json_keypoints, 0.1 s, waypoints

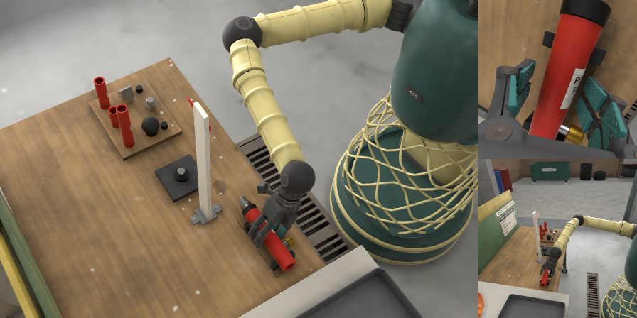R 813 73 44, 34 -2 -94, -94 8 -34, 68. Base. Camera 1371 641 1577, -35 -44 -83, -80 60 2
{"arm": {"points": [772.3, 75.2, 157.2, 854.4, 69.1, 59.3, 771.6, 76.5, 29.3]}, "base": [0.0, 0.0, 0.000]}

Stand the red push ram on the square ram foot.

{"arm": {"points": [771.2, 75.7, 156.5, 835.1, 69.7, 52.3, 790.0, 74.1, 35.6]}, "base": [-0.5, 0.0, 0.000]}
